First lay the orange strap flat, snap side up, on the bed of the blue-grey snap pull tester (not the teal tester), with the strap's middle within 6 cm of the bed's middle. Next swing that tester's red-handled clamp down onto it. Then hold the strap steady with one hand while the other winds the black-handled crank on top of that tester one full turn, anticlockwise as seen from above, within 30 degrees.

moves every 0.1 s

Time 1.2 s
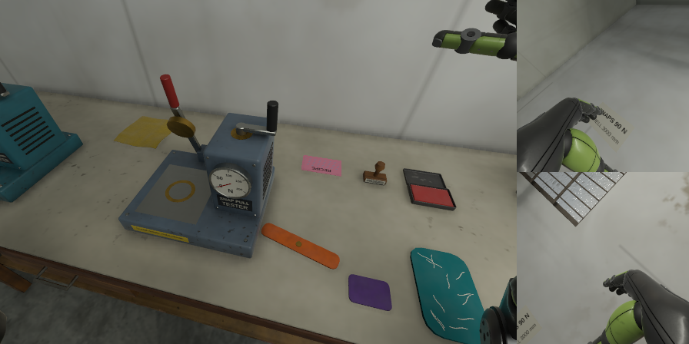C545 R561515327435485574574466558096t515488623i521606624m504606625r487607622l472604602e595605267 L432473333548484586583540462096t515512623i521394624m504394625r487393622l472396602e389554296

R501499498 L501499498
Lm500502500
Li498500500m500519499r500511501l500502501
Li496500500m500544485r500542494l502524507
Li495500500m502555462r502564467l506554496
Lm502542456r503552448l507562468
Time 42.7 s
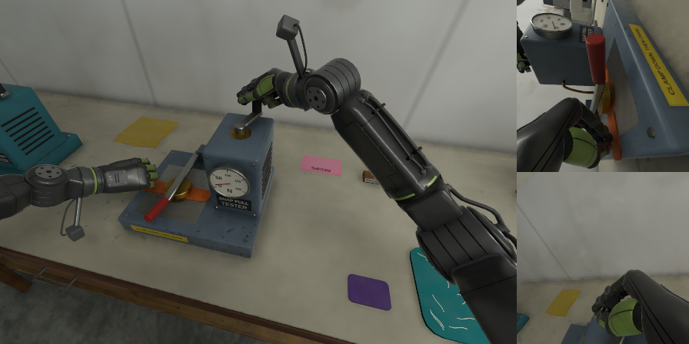C545 R490565374417553519523501597000t515543623i524550625m506549624r490543559l479540555e570579294 L427621361502571570402514489000t514460623i521451625m504451625r487449622l472447609e372556266

R456499500t500500499i500500499m500501501r500500498l500500498e482477510 Lt501498499
R458498489i499500500r500499499l500501499e488476508
R465498478501500500500r500498501l500501500e496477506
R471498469501500500500l500500501e503477504 L500505499
R482500463r500499502e509485501
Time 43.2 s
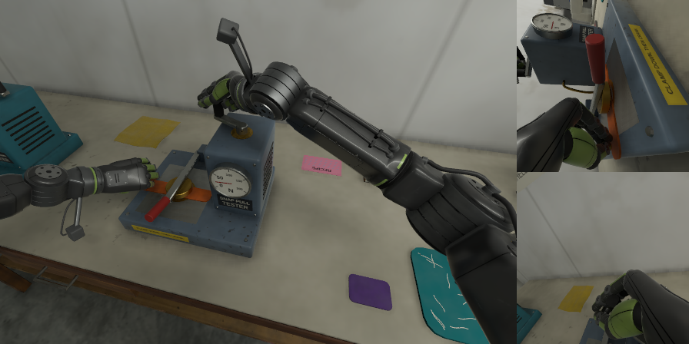C545 R470564367418553520523500597000t516542623i524552625m506550625r490542559l478541553e566567298 L427621361503571570402514489000t514460623i521451625m504451625r487449622l472447609e373556266

R492500459l500500501e511495499
R504499458t499502500 L500505499499500501500
R515499461i500497499
R527499468i499497499l501500501
R535499476m500499499e533503489
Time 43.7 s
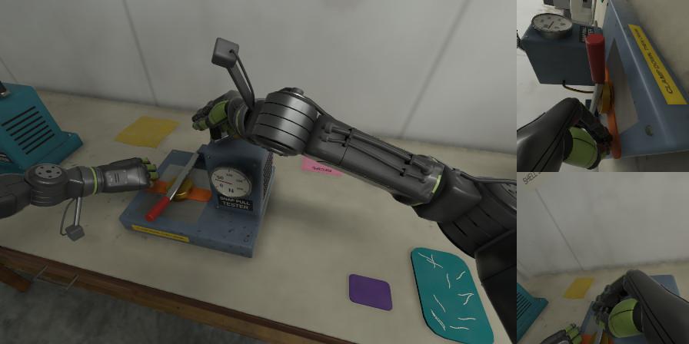C545 R473564348418553520523500597000t516542623i524552626m506550625r490542560l478540554e578568295 L427621361503571570402514489000t514460623i521450625m504451625r487449622l472447609e373556266

R540499487i499497499e534507486
R542499498
R541500511t500508498i499495499m500497499r500500501
R538500523t502522491i497491496m499491495r499500500
R531500531499501500500t505538482i497489495m499487492r500500498l500500498
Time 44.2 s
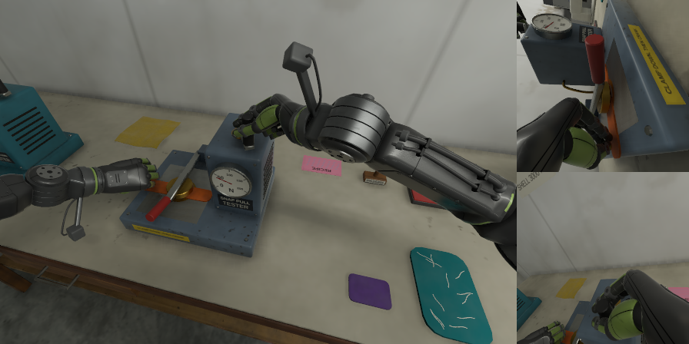C544 R493564345417553519522499598001t514533626i524550625m506550625r490541561l479540555e594571288 L427622361502571570402514489000t514460623i521450626m504451625r487449622l472447609e373556267

R523502536t506540483i497488494m499487492
R511502529t505530485m500490494r500501497 Li500501500
R506500519t504527486i495490495l500501498
R504499510r500501498
R502499505r500501498 Li501500500
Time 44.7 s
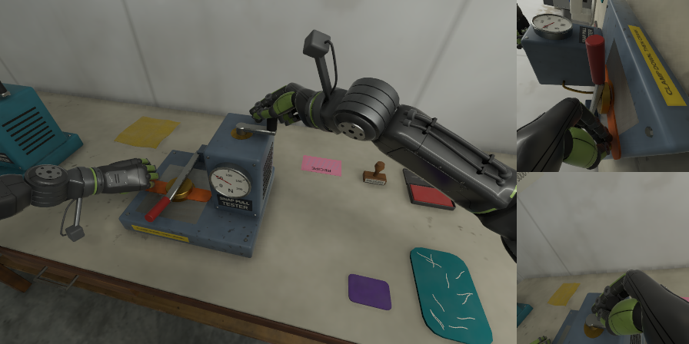C545 R500565357417553519523500597000t515547622i524548624m505545622r490542557l478541552e595570288 L427622361503571570402514489000t514460623i521451625m504451625r487449622l472447609e373556266

Ri497486494l500501499
Ri498484493
Rt503522488i497486494m499493496 Lt501497500
Rt501507495i500499498m500505500r500499502l500499501
Rt498479502i504519502m500522504r500497504l501499503 L500506500
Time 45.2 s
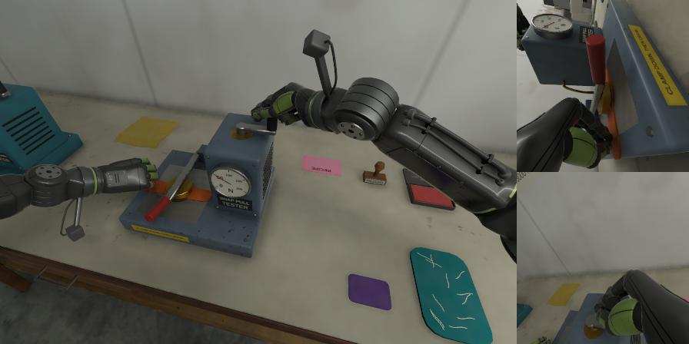C545 R500565357418553520523500597000t517546622i521553626m507545622r490543556l478542551e595570288 L427622361503571570402514489000t514460623i521451625m504451625r487449622l472447609e373556266

Rt497463502i504537501m500540505r500498508l501498507
Rt497454503i504534501m500540505r500499505l501498506
Rt499469500i500520498m499524500r500500505
Rt500487499i499506498m499511499r500500504l500499502
Rr500500505l500500502
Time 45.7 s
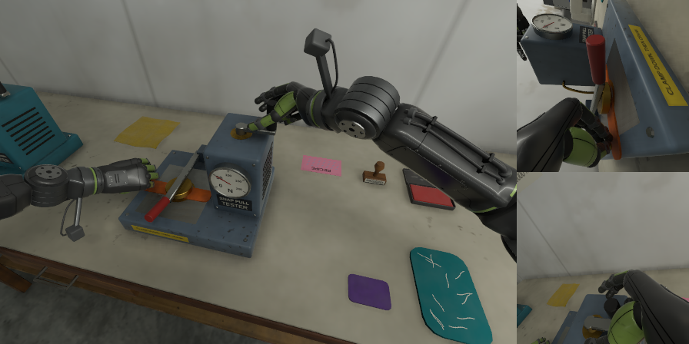C545 R500565357417553520523500597070t514503624i525589627m506587626r490541563l479539558e595570288 L427622361502571570402514489000t514460624i521451625m504451625r487449622l472447609e373556266

Rr500500505
Rt500501500m500500499r500500506
hold
Lt500498499
Rt501501501i500499500m501500500
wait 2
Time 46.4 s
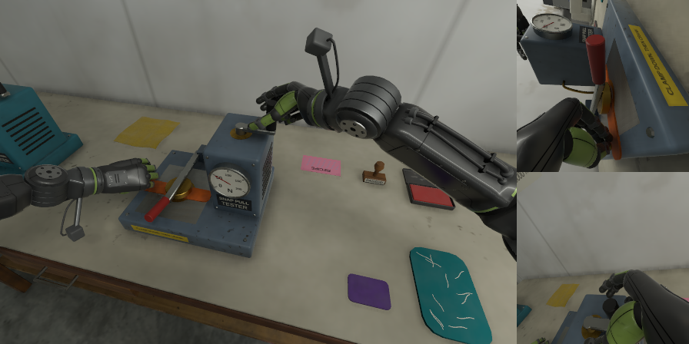C545 R501564357418553520523500597071t515504624i524590626m506590625r490540567l478539560e595570288 L427622361502571570402514489000t514460623i521451625m504451625r487449622l472447609e372556266

Rr500501502
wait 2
R503498499 L498498498t501500500i500497501m500498500r500498500l500498500
R511494497r500500502 L496488495t500509500i501487502m500494499r499489501l499493501
R521490495r500500499 L493473491t500519501i501481502m499482502r500484500l499484501
R531486491e523491486 L490463486t500521501i500478500m500480501r500482500l501483500
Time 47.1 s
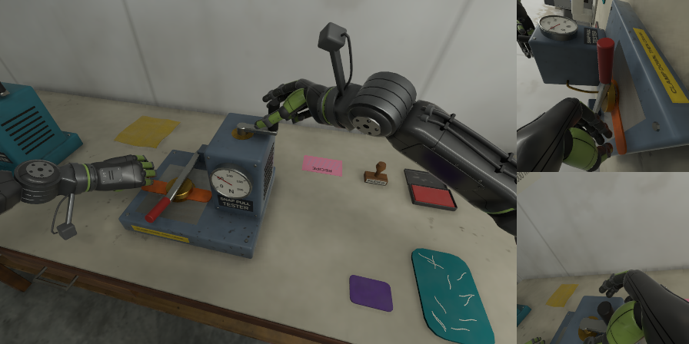C545 R506563356418553520523500597070t515504625i524589626m506590625r490540568l478539560e600569284 L425616358502572569402513489011t514468624i522440627m504444625r487440622l471440610e372554260

R538482488r500500498 L488460482m500486500r501489499
R539480488 L487464482t501506500i499492498m500490499r500491499l501492499
R537481491 L488473487l500494499
R532484493 L491483492
R524488494 L496491496t500499500
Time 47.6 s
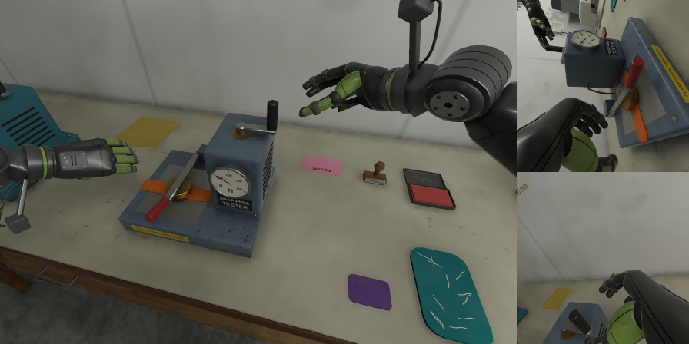C545 R524554352418553520523500597070t515504625i524589626m506590625r490540567l478539560e612564275 L419601352502572570401513489041t515481624i521425625m504426625r487426621l472425609e370549249

R516491495 Li500501500l500499500
R508495497 L501498499
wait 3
L501499499
hold
L502499499
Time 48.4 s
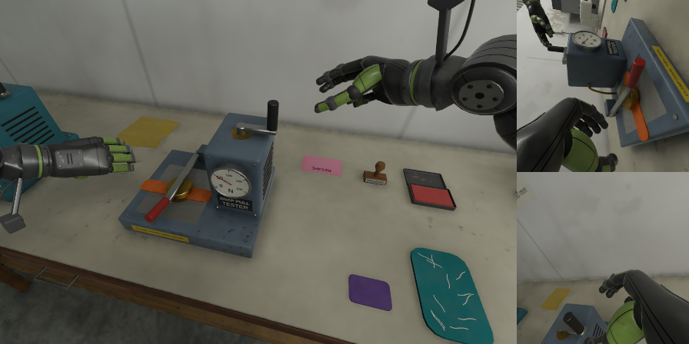C545 R529551350418553519523500597070t515504625i524589626m506590625r490540567l478539560e615563273 L418599351502572569401513489040t515481624i521426625m504426625r487425621l472423609e370549248

hold
hold
hold
hold
hold
